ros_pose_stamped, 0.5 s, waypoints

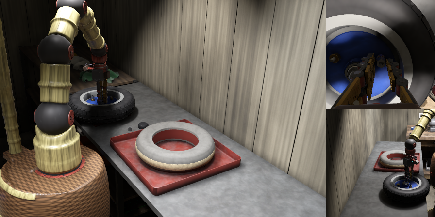R 537 326 108, 0 0 -100, -92 -38 0, 24. Base. Camera -600 -960 849, 72 55 -42, 62 -78 3
pose: {position: {x: 0.5373, y: 0.3256, z: 0.1077}, orientation: {x: 0.832, y: -0.555, z: -0.002, w: 0.001}}
gripper: {position: 0.0241}
base: {forward: 0.0000, left: 0.0000, turn_left: 0.000}

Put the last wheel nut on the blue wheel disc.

pose: {position: {x: 0.5367, y: 0.3256, z: 0.1202}, orientation: {x: 0.832, y: -0.555, z: -0.001, w: 0.001}}
gripper: {position: 0.0262}
